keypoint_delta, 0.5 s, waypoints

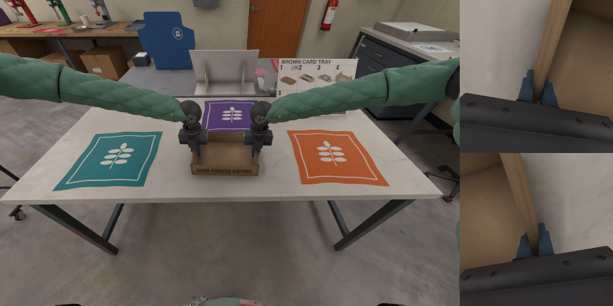R 112 563 546, -1 100 0, 100 1 -2, 9. L -147 562 551, -1 100 0, 100 1 -2, 11. Base. Head 0 45. Camera 588, 0 71 70, 100 0 0

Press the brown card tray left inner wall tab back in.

R502500500502501500491501500 L498500500489501500511501500 B500500500 E500499
